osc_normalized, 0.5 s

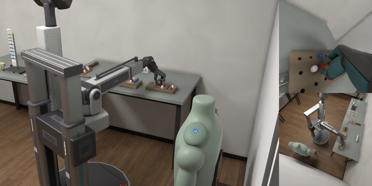R 748 -3 826, 0 0 -100, 91 -42 0, 0, tips 15 34 121, 17 60 122, 6 34 82, -8 30 74, -17 31 65. Base. Camera -931 -1347 1673, 67 62 -40, 69 -73 2

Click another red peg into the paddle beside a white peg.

[-0.022, 0.053, 0.243, 0.000, 0.000, 0.000, 1.00, -0.001, -0.002, 0.001, -0.003, 0.014, 0.005, 0.005, -0.008, -0.039, 0.002, -0.010, -0.034, -0.002, -0.007, -0.026, 0.000, 0.000, 0.000]
